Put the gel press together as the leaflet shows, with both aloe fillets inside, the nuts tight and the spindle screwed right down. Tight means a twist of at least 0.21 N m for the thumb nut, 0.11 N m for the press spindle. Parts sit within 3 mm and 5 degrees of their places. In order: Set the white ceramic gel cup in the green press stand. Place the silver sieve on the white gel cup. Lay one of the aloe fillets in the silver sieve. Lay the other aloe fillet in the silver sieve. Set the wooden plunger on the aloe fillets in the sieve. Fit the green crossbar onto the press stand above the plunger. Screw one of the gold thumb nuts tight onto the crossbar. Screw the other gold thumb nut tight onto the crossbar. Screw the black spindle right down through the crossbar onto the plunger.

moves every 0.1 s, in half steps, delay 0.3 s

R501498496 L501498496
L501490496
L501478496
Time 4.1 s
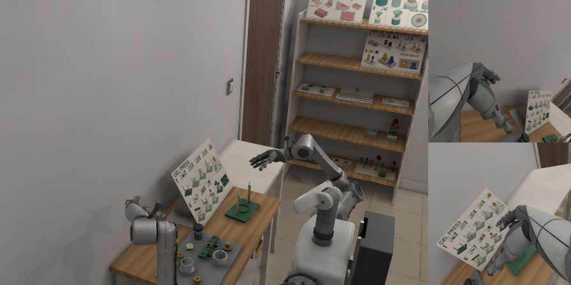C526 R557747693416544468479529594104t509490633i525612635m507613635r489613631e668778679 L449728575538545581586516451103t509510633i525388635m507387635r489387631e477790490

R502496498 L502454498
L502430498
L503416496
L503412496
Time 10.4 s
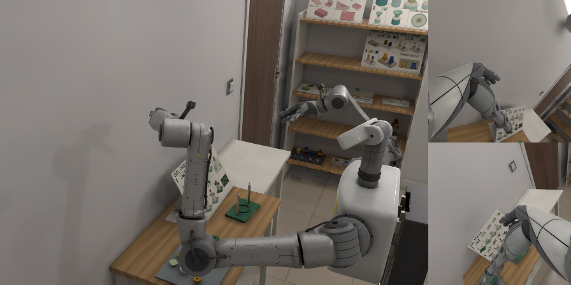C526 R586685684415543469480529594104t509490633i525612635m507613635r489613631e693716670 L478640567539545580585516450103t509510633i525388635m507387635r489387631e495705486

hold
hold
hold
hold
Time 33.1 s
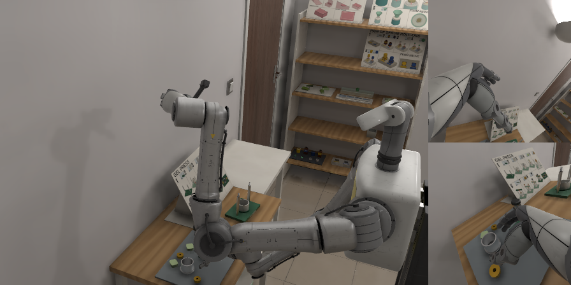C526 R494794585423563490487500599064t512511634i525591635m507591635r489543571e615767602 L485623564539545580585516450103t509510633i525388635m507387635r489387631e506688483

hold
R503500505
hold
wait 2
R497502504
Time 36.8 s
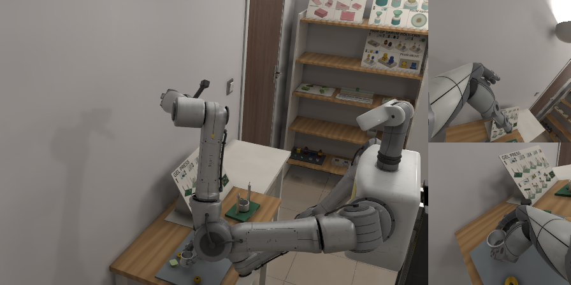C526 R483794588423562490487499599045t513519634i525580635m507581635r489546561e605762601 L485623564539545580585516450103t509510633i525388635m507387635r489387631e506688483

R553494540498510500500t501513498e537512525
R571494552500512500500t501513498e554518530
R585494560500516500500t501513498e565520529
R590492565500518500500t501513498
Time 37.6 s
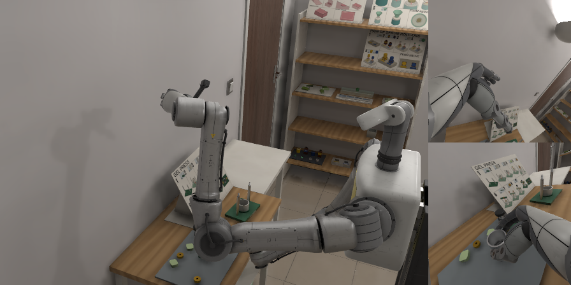C526 R505792605422563501501500600045t513519634i525580635m507581635r489547560e623768609 L485623564539545580585516450103t509510633i525388635m507387635r489387631e507688483

R573492585500518500500t501513498e556498530
R570492589500518500500t501513498e554496532
R569492588500518500500t501513498e550494531
R566492590502518500500t501513498e548492531
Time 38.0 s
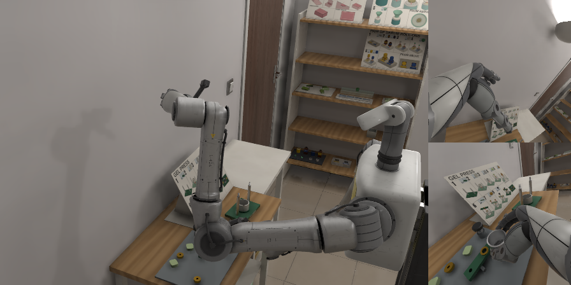C526 R522791622423563511514500599045t513519634i525580635m507581635r489547560e638770615 L485623564539545580585516450103t509510633i525388635m507387635r489387631e506688483

R564490590502518500500t501513498e545490528
R560490591500518500500t501513498e540488530
R556492595500518498500t501513498e534486529
R549492600500518498500t501513498e524484532
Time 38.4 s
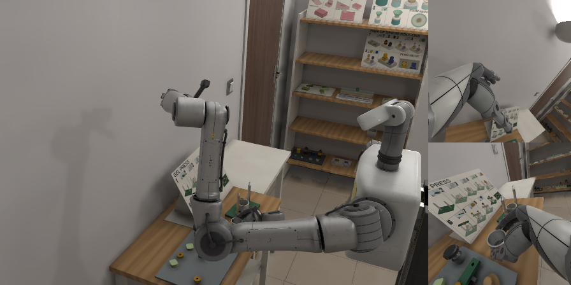C526 R536790641425563520526500597045t513519634i525580635m507581635r489547560e650768622 L485623564539545580585516450103t509510633i525388635m507387635r489387631e506688483

R543490601500518500500t501513498e518484533
R536490602502518500500t501513498e510484532
R531490599502518500500t501513498e502482531
R522494592500516500500t501513498e492484529
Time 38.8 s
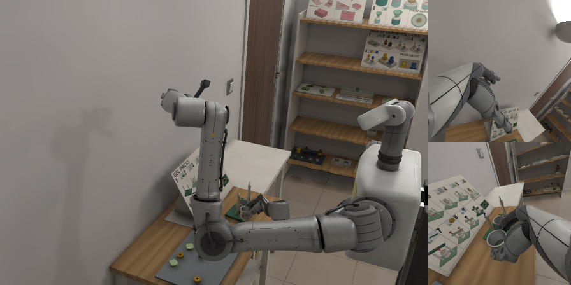C526 R547788662428564529538501593045t513519634i525580635m507581635r489547560e658765629 L485623564539545580585516450103t509510633i525388635m507387635r489387631e506688483

R509496580500514500500t501513498e482486526
R495502564500510498500t500513498
R481506548500506498500t500513498
R475508533t500513498
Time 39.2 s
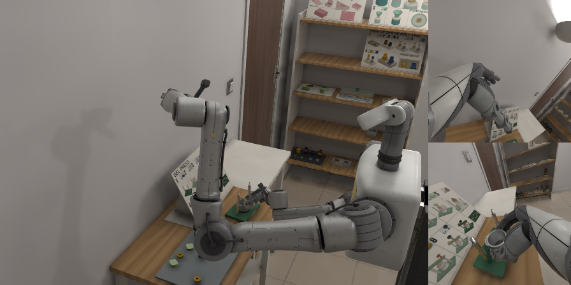C526 R552787683432564537548501588045t513519634i525580635m507581635r489547560e660762636 L485623564539545580585516450103t509510633i525388635m507387635r489387631e506688483

R475508521t500513498
R480506511t500513498
R487504504t500513498
Rt500513498
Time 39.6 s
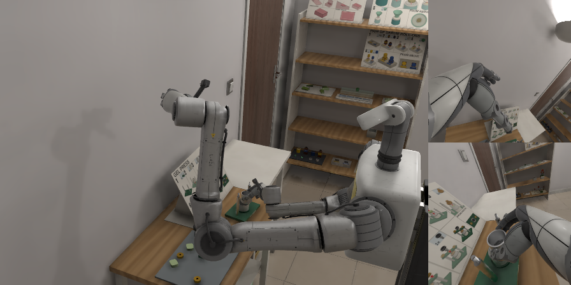C526 R548789693434564539551500586045t513519634i525580635m507581635r489547560e655760639 L485623565539545580585516450103t509510633i525388635m507387635r489387631e507688483

Rt500513498
R502496498t500514498
Rt500514498
Rt500513498
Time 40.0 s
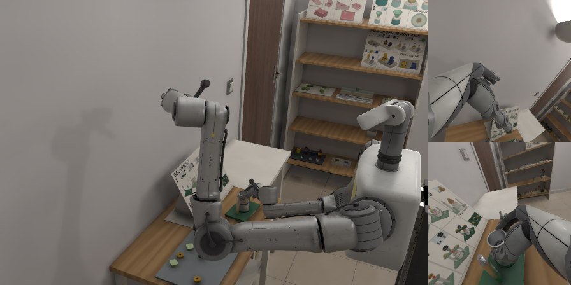C526 R545790694434564539551500586045t513519634i525580635m507581635r489547560e651760639 L485623564539545580585516450103t509510633i525388635m507387635r489387631e507688483

Rt500513498
Rt500513498
R501496496t500513498
Rt500513498
Rt500513498
Rt500513498
Rt500513498
R502500498t500513498
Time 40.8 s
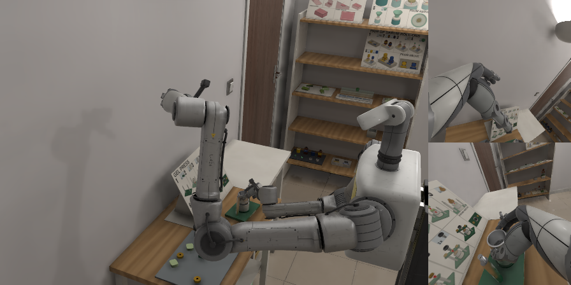C526 R545790694434564539551500586045t513520634i525580635m507581635r489547560e651760639 L485623564539545580585516450103t509510633i525388635m507387635r489387631e507688483

Rt500513498
R505504497t500513498
R505508497t500513498
R503512496t500513498e496500501
R500512498t500513498e494500501
R502508500t500513498e494500499
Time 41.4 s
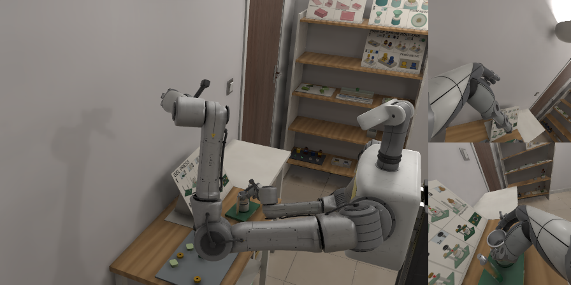C526 R545791694434564539551500586045t513520634i525580635m507581635r489547560e651760639 L485623564539545580585516450103t509510633i525388635m507387635r489387631e507688483

R502504498t500513498e494500499
Rt500514498m499493499
Rt500513498
Rt500513498
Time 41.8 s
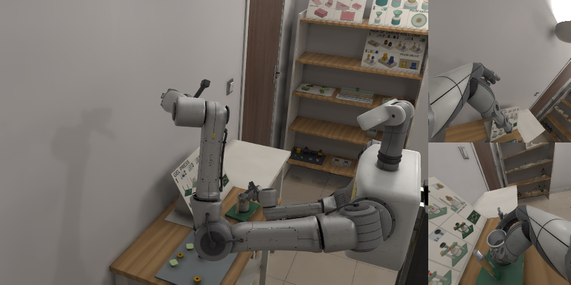C526 R545793694434564539551500586045t513519634i525580635m507580635r489547560e651760638 L485623564539545580585516450103t509510633i525388635m507387635r489387631e506688483

Rt500507499i500497500m500496499
Rt500501500i500500501m501500500
Rt500499500i500501500m500501500
Rm500501500
Rt500499500i500501499m500501500
Rt500499500i500501500m500501500
Rt499495500i500505500m500505500
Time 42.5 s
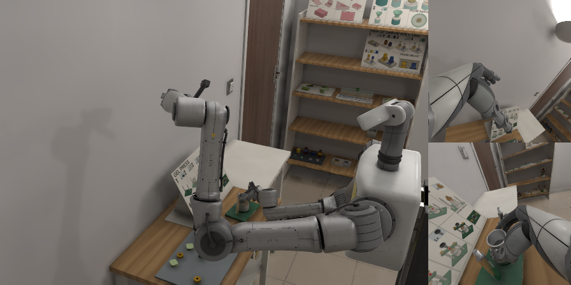C526 R545793694434564539551500586047t513518634i526581636m507582636r489547560e651760638 L485623564539545580585516450103t509510633i525388635m507387635r489387631e506688483

Rt499496500r500498505
Rt500498500i500504500r500497507
Rr500497507
Rr500499506
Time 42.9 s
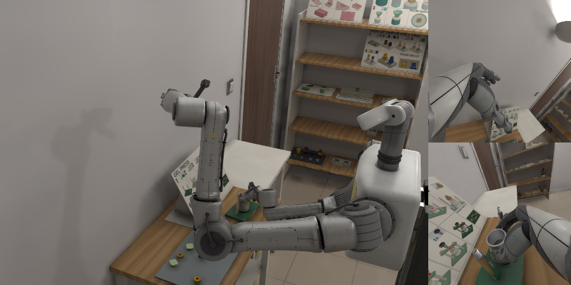C526 R545794694434564539551500586053t513515634i526584635m507585636r489547561e651760638 L485623564539545580585516450103t509510633i525388635m507387635r489387631e506688483

hold
Ri500501500r500500503
hold
R505494497i500502500
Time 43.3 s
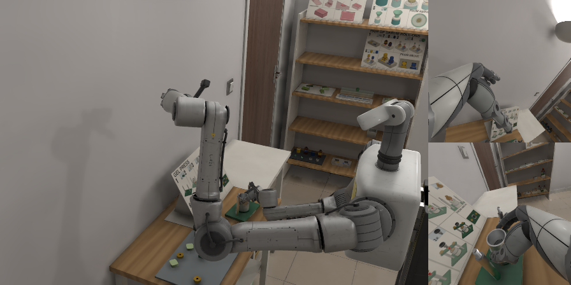C526 R545794694434564539551500586056t513514634i526586635m507587636r489543569e651760638 L485623564539545580585516450103t509510633i525388635m507387635r489387631e506688483

R511488493
R522478489i500501500
R535466481
R544458472i500499500e538498499
R549452468e542498500
